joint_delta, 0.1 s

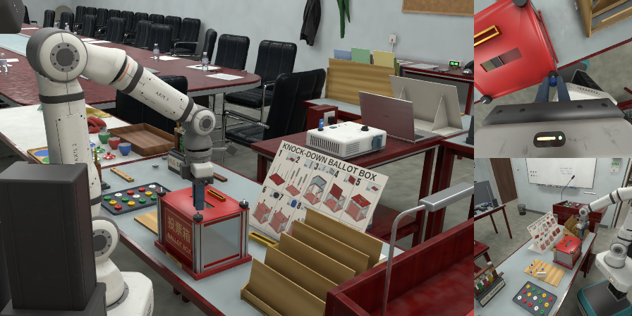R joints 52 -10 134 0 55 16, 240 -233 216, 0 0 -100, -93 -36 0, 15. Torso joints 447. Base. Camera -964 -350 755, 95 1 -32, 2 -100 2

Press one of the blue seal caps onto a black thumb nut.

R500501500500498501485 B500500500
